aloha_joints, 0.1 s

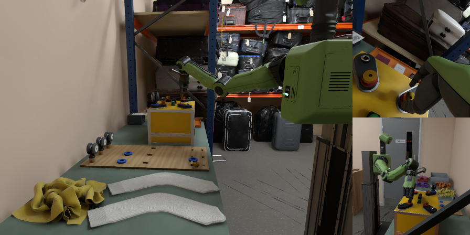R joints 57 56 56 -99 53, 461 -711 247, 4 0 -100, -12 -99 0, 20, tips 15 22 125, 15 72 126, 6 43 74, -10 40 66. Torso joints 674. Base. Camera 491 698 391, 1 -98 -20, -100 0 0
[0.990, 0.977, 0.969, -1.732, 0.929, 0.21, 0.015, 0.022, 0.125, 0.015, 0.072, 0.126, 0.006, 0.043, 0.074, -0.010, 0.040, 0.066, 0.674, 0.000, 0.000, 0.000]

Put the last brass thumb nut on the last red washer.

[1.026, 0.987, 0.987, -1.750, 0.905, 0.21, 0.015, 0.023, 0.125, 0.015, 0.071, 0.126, 0.006, 0.043, 0.075, -0.010, 0.040, 0.065, 0.674, 0.000, 0.000, 0.001]
